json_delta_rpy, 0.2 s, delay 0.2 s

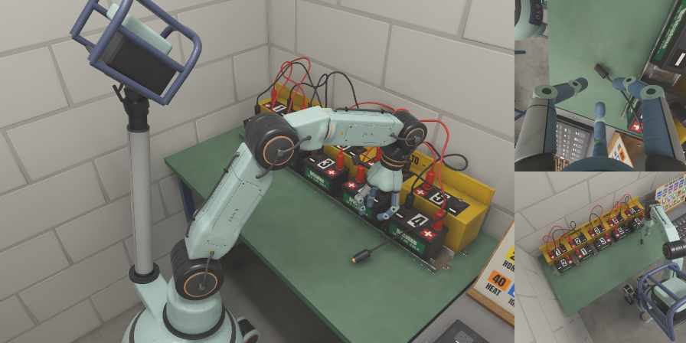R 441 -146 184, -23 8 -97, 92 -29 -25, 43, tips 0 -30 147, 25 15 147, -26 15 147. Base. Camera -265 -625 949, 45 65 -61, 80 -60 -5

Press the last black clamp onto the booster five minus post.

{"arm": {"position": {"x": 1.1, "y": -11.9, "z": -40.2}, "rotation": {"roll": 3.2, "pitch": 6.7, "yaw": -4.5}, "grip": 0.31}}
